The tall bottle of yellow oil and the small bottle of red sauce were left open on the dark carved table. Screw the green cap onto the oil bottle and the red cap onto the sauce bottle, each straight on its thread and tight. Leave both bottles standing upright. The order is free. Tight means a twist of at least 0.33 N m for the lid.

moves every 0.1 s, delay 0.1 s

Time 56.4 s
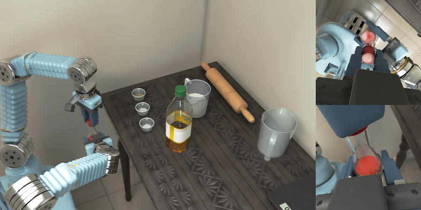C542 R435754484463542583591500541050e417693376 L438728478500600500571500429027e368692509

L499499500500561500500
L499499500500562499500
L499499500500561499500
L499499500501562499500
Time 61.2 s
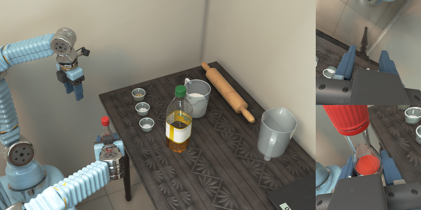C542 R453737468482543589598500519049e412697358 L420717504500600500426500567048e348692508

R548476470501515500500 L498499502500498500500
R552486472500515500500
R556493474500515500500e504498505
R558497474500514499500e508497509
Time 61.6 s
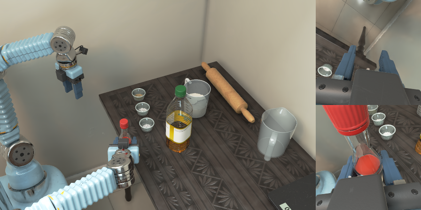C542 R472729456500543590600500500049e409699355 L419717505500600500424500565048e346691507

R558498475500514499500
R558498474500514499500
R559498478500515500500
R560499483500515500500
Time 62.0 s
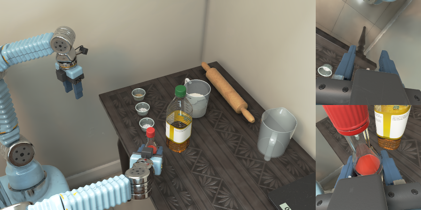C542 R495729446517543589598500481049e412697359 L419717505500600500424500565048e346692507

R560499493500515500500
R561499502500515499500
R563499509500515499500
R562499512500515499500
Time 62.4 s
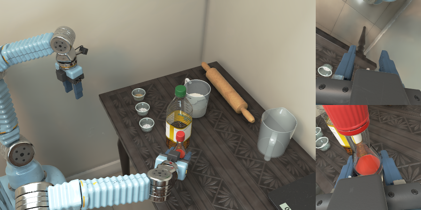C542 R519729444534543584593500463049e421694372 L419717505500600500424500565048e346692507

R561499513500514499500
R559500513501514499500
R553504512501512500500
R543508510501509500500
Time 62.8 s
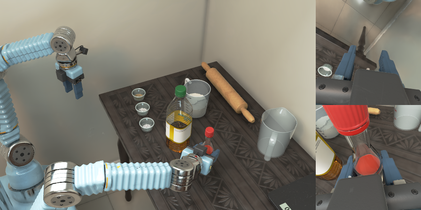C542 R540729447547543577586500448049e434696389 L419717505500600500424500565048e346692507

R530512508500505499500
R517514506
R507513504
R502509501
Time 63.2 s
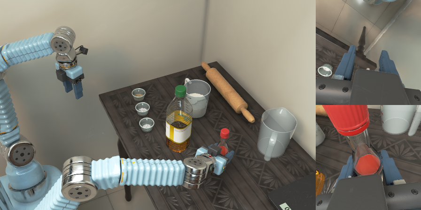C542 R554735451553542573581499441049e443701397 L419717505500600500424500565048e346692507

R500505501
hold
hold
hold
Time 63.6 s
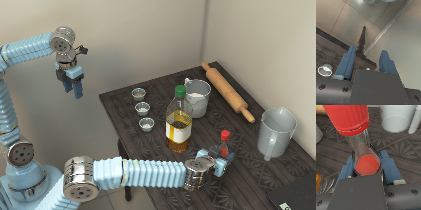C542 R555737451554542573581499441049e444702398 L419717505500600500424500565048e346691507

R499498500
hold
hold
hold
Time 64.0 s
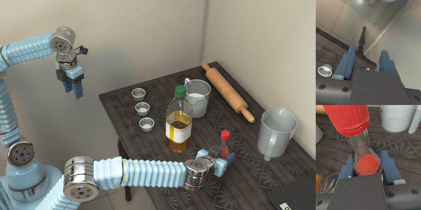C542 R555737451553543573581499441049e444702398 L419717505500600500424500565048e346692507

hold
hold
hold
hold
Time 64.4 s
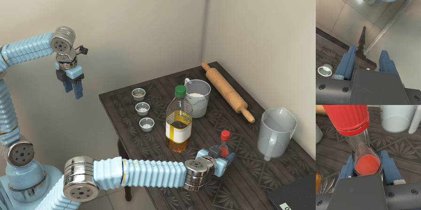C542 R555737451554542573581499441049e444702398 L419717505500600500424500565048e346692507

R499498500500500500527
hold
hold
hold
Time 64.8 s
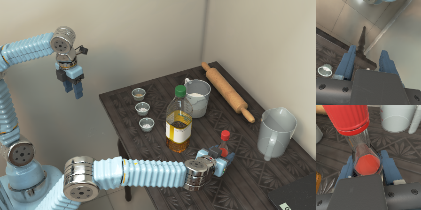C542 R555737451553543573581499441049e444702398 L419717505500600500424500565048e346692507

hold
hold
hold
hold
